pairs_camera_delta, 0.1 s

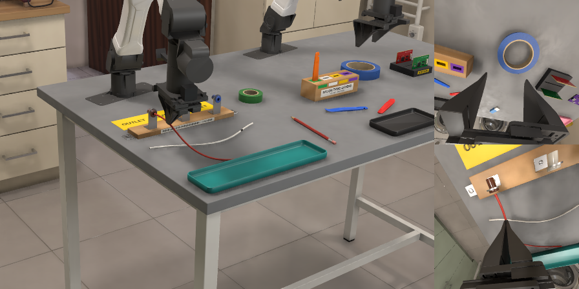R -104 -55 1558, -7 88 47, 87 -18 46, 2. L 415 -290 2016, -2 92 39, 72 -26 65, 75. Camera 644, 4 -91 -40

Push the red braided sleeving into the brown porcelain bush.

R: position x=+0 y=+0 z=+1 rotation rx=+0.1 ry=-0.1 rz=+0.0 grip=-2
